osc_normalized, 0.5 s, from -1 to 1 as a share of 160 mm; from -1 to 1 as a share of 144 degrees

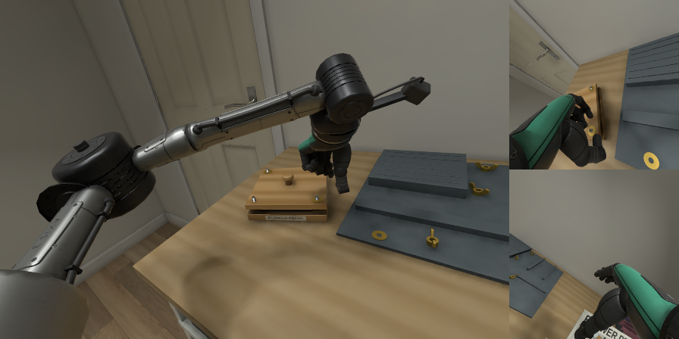R 449 -341 338, 43 0 -91, 91 0 43, 96, tips 15 -12 123, 21 106 124, 4 106 125, -13 107 122, -28 104 102. L 597 213 87, 1 -1 -100, -76 -64 -1, 19, tips 17 -23 107, 17 -71 108, 6 -44 74, -10 -40 66, -21 -39 59. Base. Head 39 11. Camera 217 59 332, 67 62 -42, 60 -78 -20

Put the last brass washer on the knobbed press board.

[0.000, 0.000, 0.000, 0.000, 0.000, 0.000, -1.00, 0.000, 0.000, 0.000, 0.000, 0.000, 0.000, 0.000, 0.000, 0.000, 0.000, 0.000, 0.000, 0.000, 0.000, 0.000, -0.141, -0.444, -0.225, 0.004, 0.002, -0.099, 0.59, 0.000, 0.000, 0.000, 0.000, 0.000, 0.000, 0.000, 0.000, 0.000, 0.000, 0.000, 0.000, 0.000, 0.000, 0.000, 0.000, 0.000, 0.000, 0.000, 0.000]
